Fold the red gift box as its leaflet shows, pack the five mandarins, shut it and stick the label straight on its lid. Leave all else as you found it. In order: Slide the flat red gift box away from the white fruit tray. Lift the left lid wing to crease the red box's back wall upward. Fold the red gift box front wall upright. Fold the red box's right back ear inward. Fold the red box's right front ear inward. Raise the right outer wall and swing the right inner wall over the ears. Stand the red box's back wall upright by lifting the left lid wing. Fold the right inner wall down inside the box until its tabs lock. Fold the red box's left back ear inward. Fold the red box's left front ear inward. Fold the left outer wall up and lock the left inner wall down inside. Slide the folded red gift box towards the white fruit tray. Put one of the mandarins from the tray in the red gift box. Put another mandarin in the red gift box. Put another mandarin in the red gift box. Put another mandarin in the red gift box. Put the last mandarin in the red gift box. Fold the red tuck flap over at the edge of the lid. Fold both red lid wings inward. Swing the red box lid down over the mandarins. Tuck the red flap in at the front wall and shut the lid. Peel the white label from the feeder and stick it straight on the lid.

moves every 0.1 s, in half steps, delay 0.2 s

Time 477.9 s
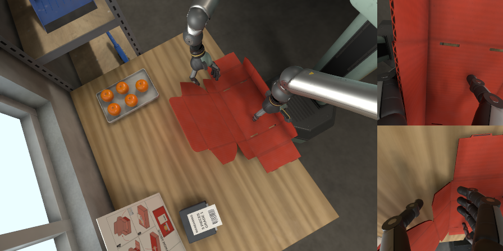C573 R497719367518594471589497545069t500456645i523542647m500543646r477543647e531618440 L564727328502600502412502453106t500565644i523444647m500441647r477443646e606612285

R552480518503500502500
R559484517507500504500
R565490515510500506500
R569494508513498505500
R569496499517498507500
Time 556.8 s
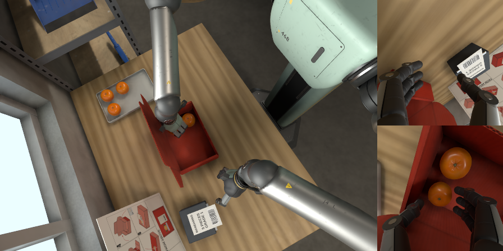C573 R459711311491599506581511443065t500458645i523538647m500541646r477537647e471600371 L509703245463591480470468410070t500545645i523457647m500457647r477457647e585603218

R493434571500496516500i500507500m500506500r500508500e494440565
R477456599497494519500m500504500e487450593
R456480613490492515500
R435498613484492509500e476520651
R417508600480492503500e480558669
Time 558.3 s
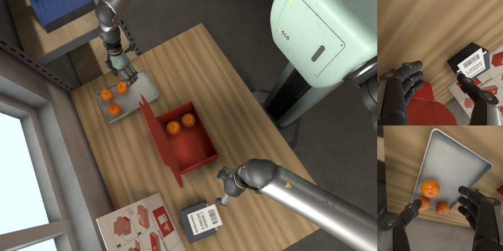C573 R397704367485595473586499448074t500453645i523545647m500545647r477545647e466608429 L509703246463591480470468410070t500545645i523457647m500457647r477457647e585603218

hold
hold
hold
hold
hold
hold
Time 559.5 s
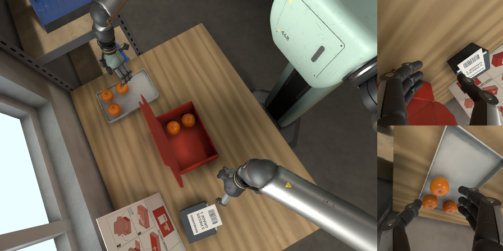C573 R394704368484595474585500448074t500453645i523545647m500545647r477545647e466608427 L509703246463591480470468410070t500545645i523457647m500457647r477457647e585603218

R493540487
R493550484
R493552487
R493546487t500502500i500499500m500498500r500498500
R496538491t500505500i500496500m500495500r500495500
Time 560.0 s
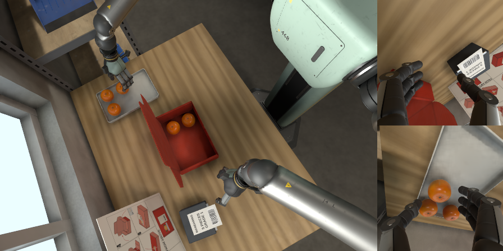C573 R392716365484595474585500448074t500453645i523545647m500545647r477545647e464615420 L509703246463591480470468410070t500545645i523457647m500457647r477457647e585603218

R499528493
R500516496t500505500i500496500m500495500r500495500
R503506499t500501500i500499500m500499500r500499500
Rt500505500i500497500m500497500r500497500
Rt500502500
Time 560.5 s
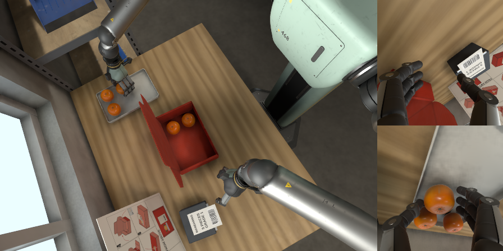C573 R391723363484595474585500448065t500458645i523541647m500540647r477540647e463620416 L509703246463591480470468410070t500545645i523457647m500457647r477457647e585603218

R502498501t500505500i500495500m500495500r500495500
Rt500505500i500495500m500495500r500495500
Rt500505500i500495500m500495500r500495500
Rt500501500i500495500m500495500r500495500
Rt500499500i500494500m500501500r500495500
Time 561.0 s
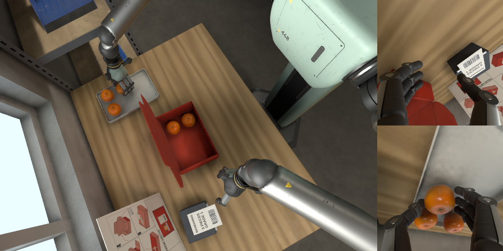C573 R391723363484595474585500448056t500462645i523535647m500536647r477535647e463620416 L509703246463591480470468410070t500545645i523457647m500457647r477457647e585603218

Ri500494500m500501500r500495500
Ri500494500m500501500r500495500
Ri500499500r500495500
Ri500500499r500494500
Rr500494500
Rr500494500
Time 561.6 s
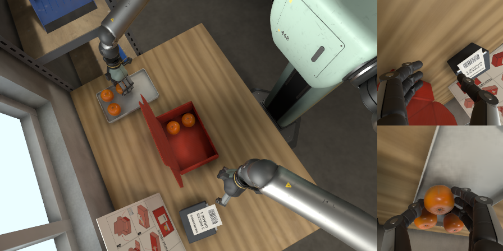C573 R391723363484595474585500448058t500460645i523531647m500536647r477528647e463620416 L509703246463591480470468410070t500545645i523457647m500457647r477457647e585603218

Rt500502500i500498500m500499500r500499500
Rt500507499i500496500m500497500r500498499
Rt500512498i500494499m500494499r500496498
Rt500512498i500494499r500494498
Rt500512498i500493499m500494499r500493498
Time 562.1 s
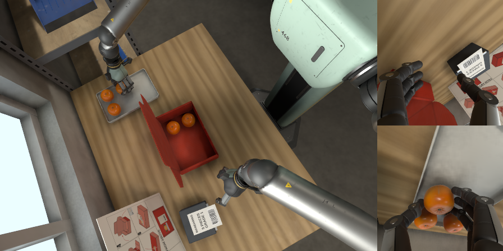C573 R391723363484595474585500448056t500461645i523531647m500535647r477525647e463620416 L509703246463591480470468410070t500545645i523457647m500457647r477457647e585603218

R503494499
R503490499i500493499
R504482502
R504470505
R506446506
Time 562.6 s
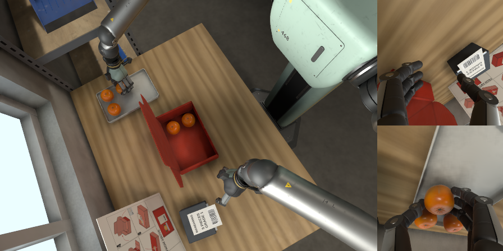C573 R391722363484595474585500448053t500463645i523530647m500534646r477524646e463619417 L509703246463591480470468410070t500545645i523457647m500457647r477457647e585603218

R508426507
R509426509
R508442507
R505468503
hold
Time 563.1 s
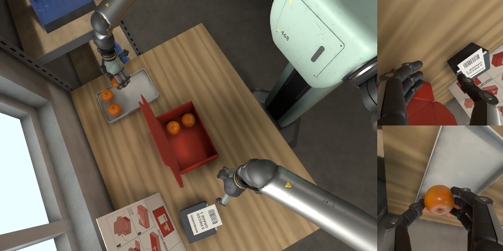C573 R392707365484595474585500448053t500463645i523530647m500533646r477524646e465610423 L509703246463591480470468410070t500545645i523457647m500457647r477457647e585603218

hold
hold
R522494498499502497500
R546490496499506493500e504488514
R577486490501510487500e507484524
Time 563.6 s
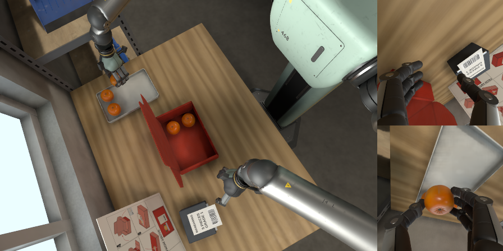C573 R393705365484595474585500448053t500463645i523530647m500533646r477524646e465610424 L509703246463591480470468410070t500545645i523457647m500457647r477457647e585603218

R601482483501512482500e510484528
R614478476502516480500
R623476467504518477500
R623474456507518479500
R619474447509518480500
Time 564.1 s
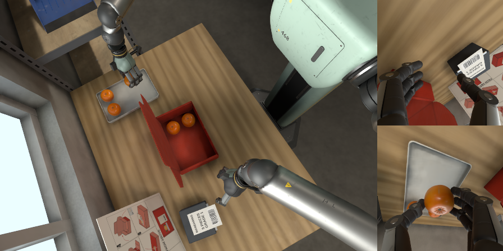C573 R417700360495597476578489438053t500463645i523530647m500533646r477524646e468606432 L509703246463591480470468410070t500545645i523457647m500457647r477457647e585603218

R613476437511518483500e488486455
R607478426513518484500e485482432
R600482414513518489500e484484409
R592488407515518494500e486488396
R584494398514520499500e491496381
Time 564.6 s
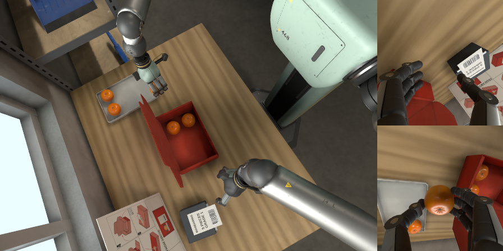C573 R448695344507599485563484424053t500463645i523530647m500533646r477524646e465602419 L509703246463591480470468410070t500545645i523457647m500457647r477457647e585603218

R578500392513520501500e500494368
R571506388511518504500e516482356
R560514391510516508500e527488360
R547530407507514508500e530514375
R534548425505512507500e527530401
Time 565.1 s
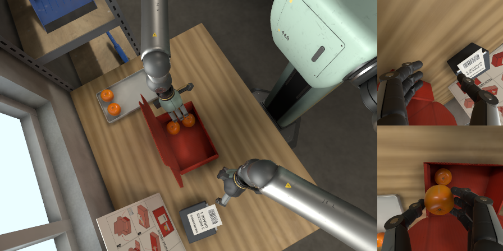C573 R469695315504600497549495413053t500463645i523530647m500533646r477524646e467598384 L509703245463591480470468410070t500545645i523457647m500457647r477457647e585603218

R515564456
R503576481501502503500
R497572496
R497562501
R499546502
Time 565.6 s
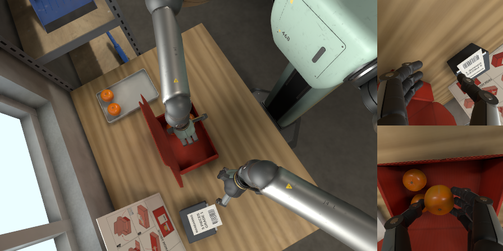C573 R474712300500600501543501410053t500463645i523530647m500533646r477524646e472609367 L509703245463591480470468410070t500545645i523457647m500457647r477457647e585603218

R501532503
R501518503
R500508504
Ri500493498r500495499
hold
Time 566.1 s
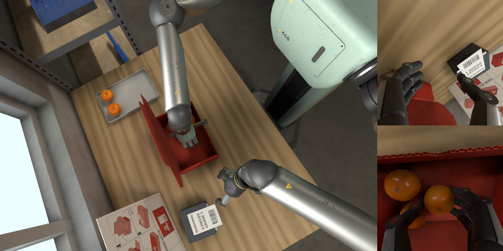C573 R474722300500600500543501410053t500463645i523530647m500533646r477524646e472615365 L509703245463591480470468410070t500545645i523457647m500457647r477457647e585603218

hold
hold
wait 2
R500498504
hold
hold
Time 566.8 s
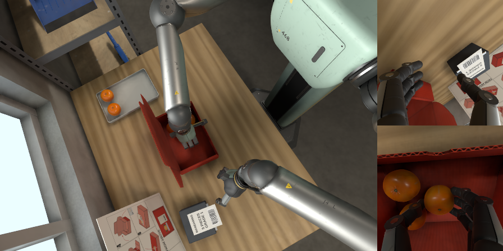C573 R474722300500600500543500410053t500463645i523529646m500533646r477524646e472615366 L509703245463591480470468410070t500545645i523457647m500457647r477457647e585603218

hold
R501496503t500506500i500496500m500498500r500497500
R501494503t500499500i500499500m500499500r500499500
Ri500501500m500501500r500501500
Rm500501500
R501496503t500500499i500501500m500502500r500502500
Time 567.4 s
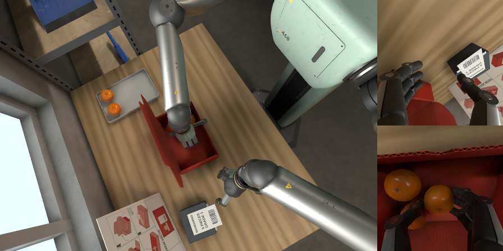C573 R474722300500600500543500410055t500461645i523530647m500534646r477524647e472615366 L509703245463591480470468410070t500545645i523457647m500457647r477457647e585603218

R501492503t500499500i500501500m500502500
R503484504t500495500i500505500m500505500r500506500
R503474504i500509500m500505500r500510500
R503454504t500497500i500508500r500512500
R504434505t500501500i500503500m500499500r500508500e500454509
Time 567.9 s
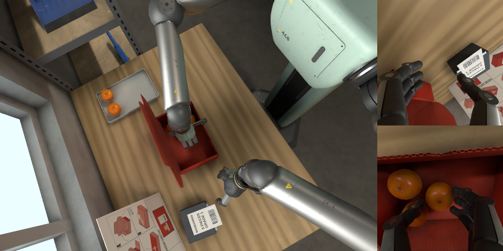C573 R474719300500600500543500410062t500458645i523535647m500538646r477530647e471613367 L509703245463591480470468410070t500545645i523457647m500457647r477457647e585603218

R500424516498498504500t500499500i500504500m500502500r500508500
R495422534497492505500t500495500i500506500m500505500r500509500
R483442564494482511500i500507500m500507500
R468462592491476516500t500496500
R455482610486472517500
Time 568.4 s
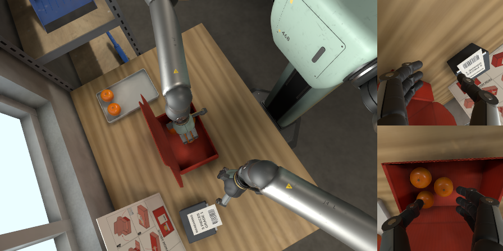C573 R472700307495600497549500413071t500455645i523543647m500543647r477543647e468600378 L509703245463591480470468410070t500545645i523457647m500457647r477457647e585603218

R447492617483472518500m500501500e482490652
R437496618482476515500e496500665
R430496610481482510500e511516671
R419498601479490505500e526530665
R409500591478498499500e535536643
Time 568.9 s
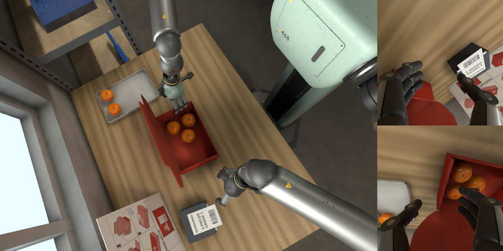C573 R456698337482596479568496427075t500453645i523545647m500545647r477545647e466599420 L509703246463591480470468410070t500545645i523457647m500457647r477457647e585603218

R396502573477510496500e533532598
R386504554481520494500
R379504525484532491500
R376506500485544490500
R380512477489552491500
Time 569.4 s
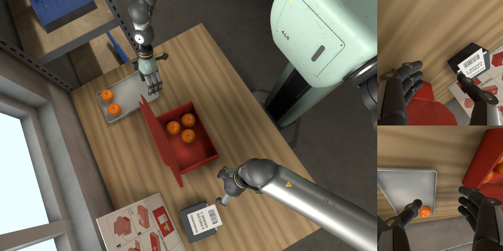C573 R426698354482591463557479421075t500453645i523545647m500545647r477545647e472606443 L509703246463591479470467410070t500545645i523457647m500457647r477457647e585603218

R382514462495558493500e462516404
R392514447498558495500e463514381
R408512443499554497500e471518374
R435510453503542499500
R459502466502528501500
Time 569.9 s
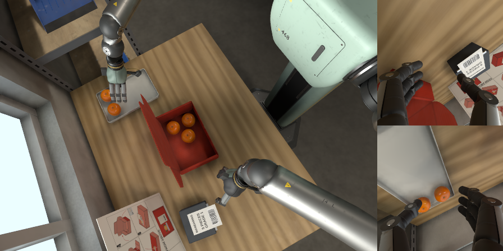C573 R395703344472591470510471405075t500453645i523545647m500545647r477545647e464611419 L509704246463591480470468410070t500545645i523457647m500457647r477457647e585603218

R484500484502514501500
hold
hold
hold
hold
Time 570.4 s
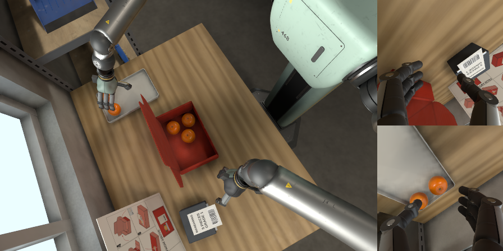C573 R389704340468592475497473404075t500453645i523545647m500545647r477545647e463613409 L509703246463591480470468410070t500545645i523457647m500457647r477457647e585603218

hold
R504498497
hold
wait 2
R501510498
R496524495
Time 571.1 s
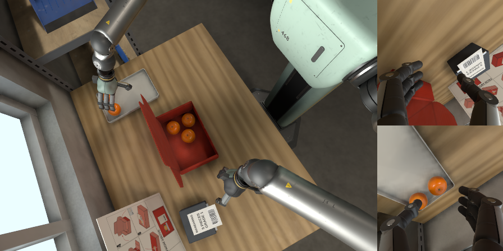C573 R389704339468591475498473404075t500453645i523545647m500545647r477545647e463613408 L509703246463591480470468410070t500545645i523457647m500457647r477457647e585603218

R490540492
R486550492
R487552491
R488546489t500502500i500498500m500498500r500499500
R493534492499500502500t500505500i500495500m500495500r500495500
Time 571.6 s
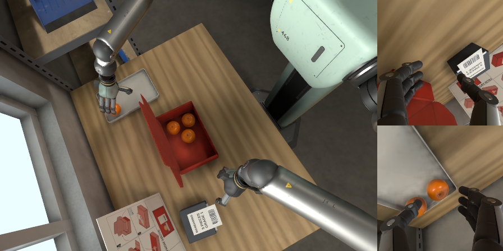C573 R386714338469592475497473404075t500453645i523545647m500545647r477545647e463620401 L509703246463591480470468410070t500545645i523457647m500457647r477457647e585603218

R496526495
R498516499t500505500i500495500m500495500r500495500
R500506500t500502500i500499500m500499500r500499500
Rt500506500i500497500m500497500r500497500
Rt500510499i500495500m500495500r500495500
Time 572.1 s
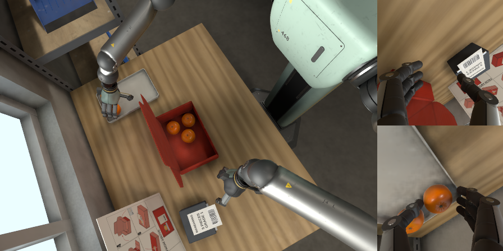C573 R384722336468591475498473404065t500457645i523540647m500541647r477540647e463626396 L509703246463591480470468410070t500545645i523457647m500457647r477457647e585603218

Rt500509499
Rt500510498i500494499m500493499r500494499
Rt500510499i500493499m500493499r500494499
Rt500508499
Rt500509499i500494500m500491500r500495500
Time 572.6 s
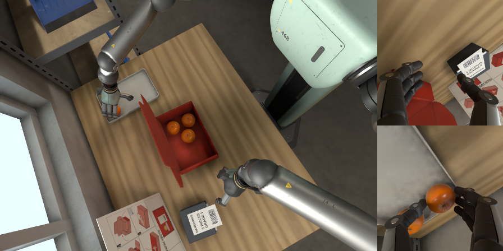C573 R384722336468591475498473404054t500465644i523535646m500537646r477535646e463626396 L509703246463591480470468410070t500545645i523457647m500457647r477457647e585603218

R504496502t500509499i500493500m500490500r500496500
R504492502t500510499m500490499r500496500
R505482503t500510498i500493499m500490498
R506468506t500511498m500490498r500498500
R510446508
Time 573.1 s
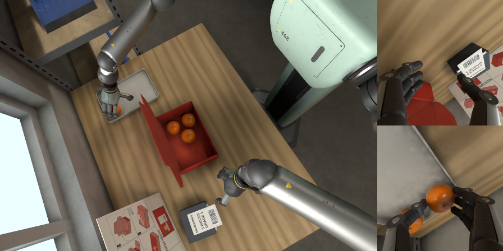C573 R384720336468591475498472404051t500467645i523533647m500535647r477528646e463625397 L509703246463591480470468410070t500545645i523457647m500457647r477457647e585603218

R511426509e496452520
R511426509
R510442508
R507468504
hold
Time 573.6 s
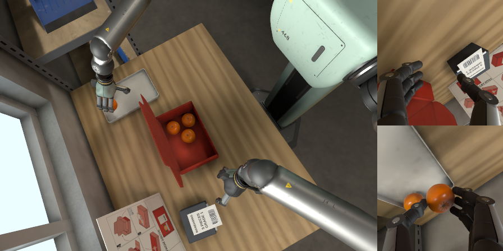C573 R386704337468591475498472404051t500467645i523533647m500535647r477527646e463614405 L509703246463591480470468410070t500545645i523457647m500457647r477457647e585603218

hold
hold
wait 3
R503498504
hold
hold
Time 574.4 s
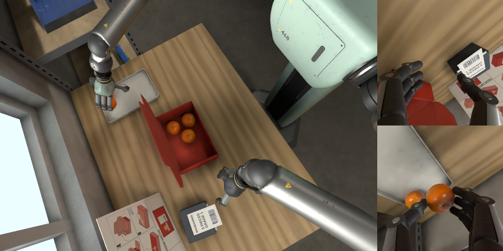C573 R387703338468591475498473404051t500467645i523533647m500535647r477527646e463613405 L509703246463591480470468410070t500545645i523457647m500457647r477457647e585603218

hold
R520496509498494499500
R541494520498486499500
R567492537497476496500
R590492548497466494500e515482597
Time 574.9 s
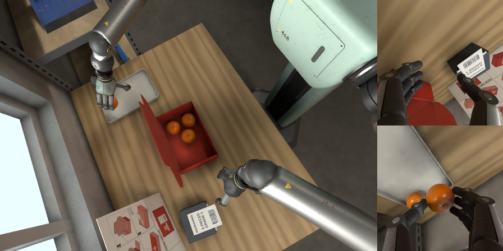C573 R391703340470591473502472404051t500467645i523533647m500535647r477527646e463612411 L509703245463591480470468410070t500545645i523457647m500457647r477457647e585603218

R608488553498460495500e521480598
R619486550501458494500e526484590
R624484536505458491500e524484568
R626482524508460490500e519486545
R625478505512464491500e509480516
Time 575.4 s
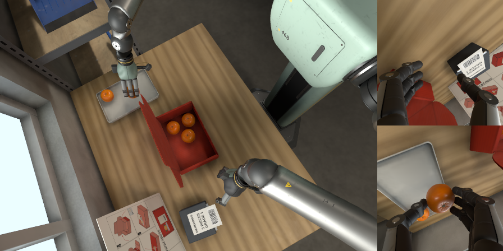C573 R420700352486593465534471410051t500467645i523533647m500535647r477527646e469608436 L509703246463591480470468410070t500545645i523457647m500457647r477457647e585603218

R624476486516470491500e498472483
R618476460519480490500
R610478437519488490500
R599482420516498491500
R590488408512506491500e478482383
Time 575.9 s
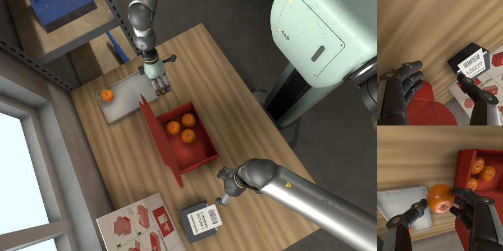C573 R452695345500597477552480417051t500467645i523533647m500535647r477527646e468601431 L509703246463591479470468410070t500545645i523457647m500457647r477457647e585603218

R583492400508512490500e484488379
R576496396504518493500e491496383
R572500394499522493500e496508395
R569506392493524492500e502520401
R567510391488526493500e505526412
